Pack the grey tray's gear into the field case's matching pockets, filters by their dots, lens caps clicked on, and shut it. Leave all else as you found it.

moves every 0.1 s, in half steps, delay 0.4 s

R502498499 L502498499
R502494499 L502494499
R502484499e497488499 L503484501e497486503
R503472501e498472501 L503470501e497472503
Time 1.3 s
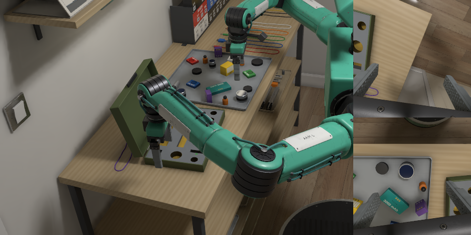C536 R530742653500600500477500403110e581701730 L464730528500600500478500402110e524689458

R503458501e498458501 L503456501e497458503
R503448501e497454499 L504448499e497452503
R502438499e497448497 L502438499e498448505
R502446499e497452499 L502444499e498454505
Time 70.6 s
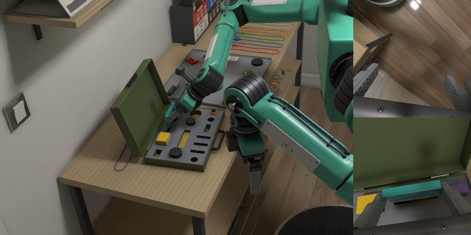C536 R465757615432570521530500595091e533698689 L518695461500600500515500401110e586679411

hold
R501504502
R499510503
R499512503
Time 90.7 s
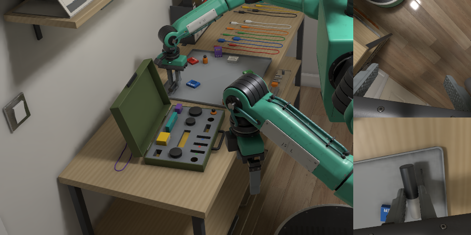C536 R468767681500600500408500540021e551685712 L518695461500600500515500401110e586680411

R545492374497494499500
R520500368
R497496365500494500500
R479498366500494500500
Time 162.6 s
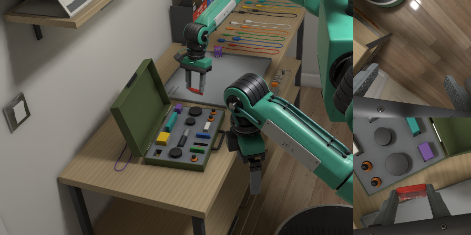C536 R488752640487597481416499555047e556674716 L519695461500600500515500401110e586679411

R508500366459482516500e464558464
R508502378465484514500e463552460
R507508398472488510500
R506516426481492507500
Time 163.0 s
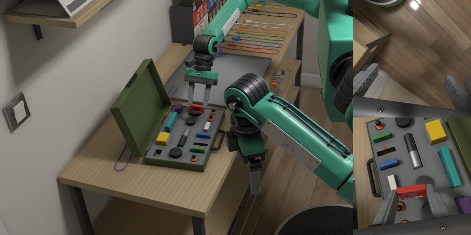C536 R489752613477583449409500541047e555683715 L519695461500600500515500401110e586679411

R506522449489496504500
R503522473
R502522489
R502516499
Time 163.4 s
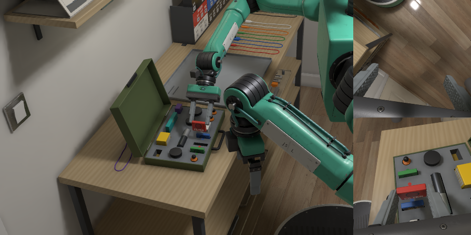C536 R489754589477567430405500531047e547693707 L518695461500600500515500401110e586679411

R503510501
R503504501
hold
hold
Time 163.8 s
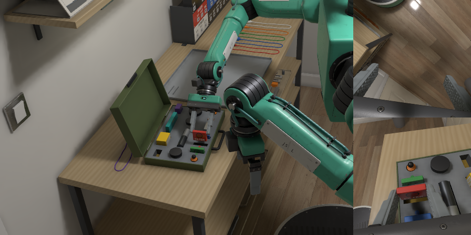C536 R489758584477565428405500530047e544699703 L518695461500600500515500401110e586679411

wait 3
R501498504
hold
R503498503
hold
hold
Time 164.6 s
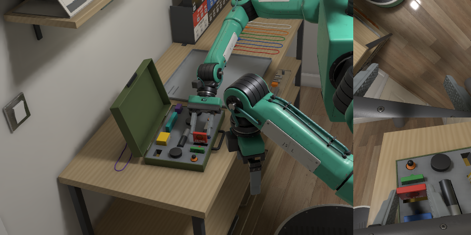C536 R489760584477565428405500530047e544699703 L518695461500600500515500401110e586679411

R501508502
R501516502
R501518502
R503514501502500499500
R503516501
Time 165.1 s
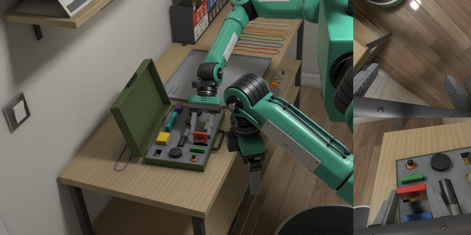C536 R490759584477565428405500530047e545699703 L518695461500600500515500401110e586679411

R503520501
R503518501
R503510501
R503504501
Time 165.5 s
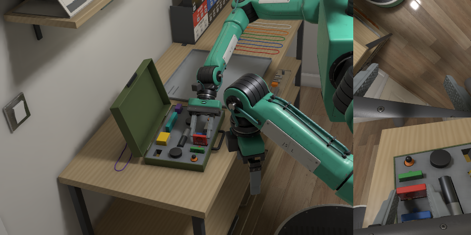C536 R489763584477565428405500530047e545701702 L518695461500600500515500401110e586679411

hold
hold
hold
R503498501498500501510
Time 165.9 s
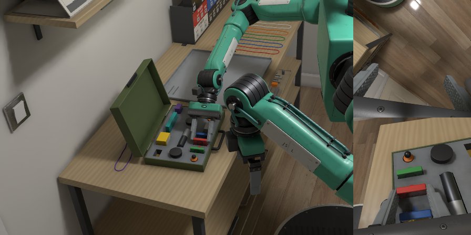C536 R489767584477566428405500530047e545703702 L518695461500600500515500401110e586679411

R503498501498500501509
hold
hold
hold
hold
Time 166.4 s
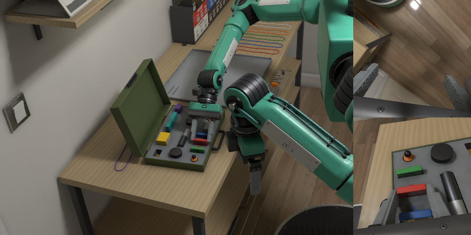C536 R489767584477565428405500530047e545703702 L518695461500600500515500401110e586679411

R504468511502498499500e499474509
R505440528502498499490
R509432569506498500500
R517450609509498497500
R521468633513496495500
R521484639518494496500e577468562
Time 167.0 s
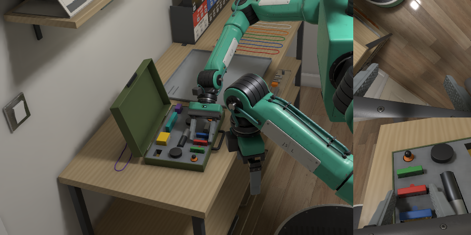C536 R489765585478566428404500529056e545702702 L518695461500600500515500401110e586679411

R521494639520492495500e573470553
R520498641521492495500e574470548
R520502643523492494500e569474540
R521500645523492494500e564474533
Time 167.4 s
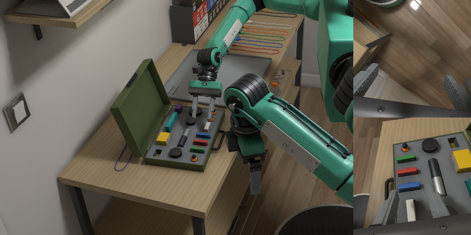C536 R492754604480570432404500528046e557693715 L519695461500600500515500401110e586679411

R521500645525492493500
R521500645526492495500
R520500643528492495500
R521500645528492495500
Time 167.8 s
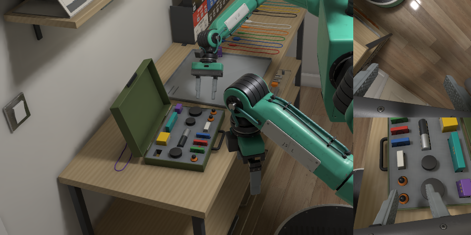C536 R497754633486580442403499523046e572687725 L518695461500600500515500401110e586679411

R521500645528492496500
R521500645528492496500e540484511
R521500645527492497500e535482509
R519500646527492497500
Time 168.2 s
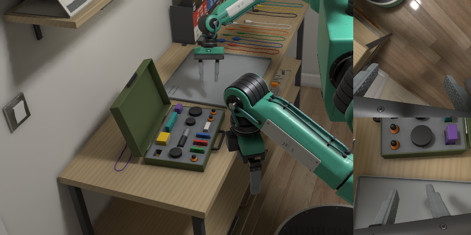C536 R502754663492590457402500518046e586683730 L518695461500600500515500401110e586679411

R522500647525492498500
R522500647525494498500
R521500645523494498500
R520502641521494499500
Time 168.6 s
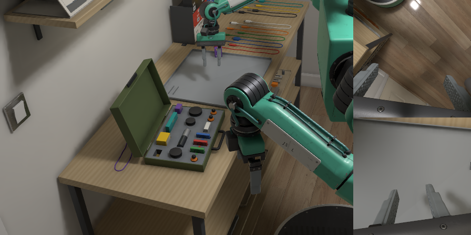C536 R506754692496596474401499512046e595680732 L519695461500600500515500401110e586679411

R518506625516496499500
R516512607512498498500
R512520578510498499500
R507526551
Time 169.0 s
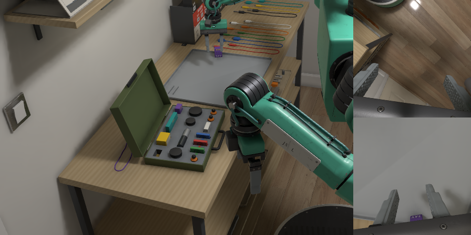C536 R511754722499599490400500507046e603679733 L519695461500600500515500401110e586679411

R504526524504498501500
R503522509
R503514501
R502510499
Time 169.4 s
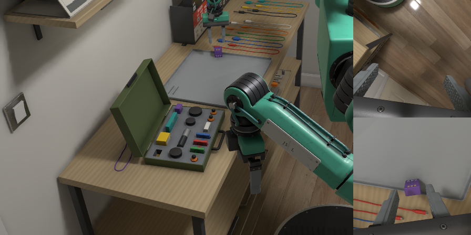C536 R514756744500600498400500505046e604680734 L518695461500600500515500401110e586679411

R502504499
hold
hold
hold
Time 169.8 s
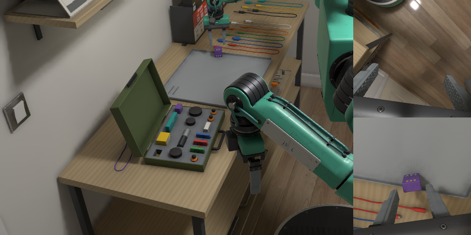C536 R515761748500600500400500504046e604681734 L518695461500600500515500401110e586679411

hold
hold
R501498497
hold
R501498497
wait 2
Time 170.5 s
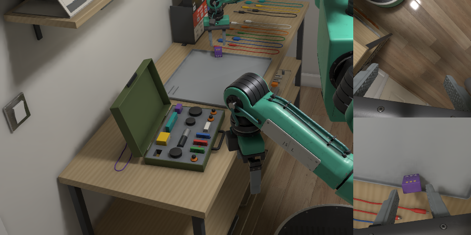C536 R515762748500600500400500504046e603681734 L518695461500600500515500401110e586679411

R502518499500502500500e489496500
R504538499
R502540499499502503500
R502530499
R503514501
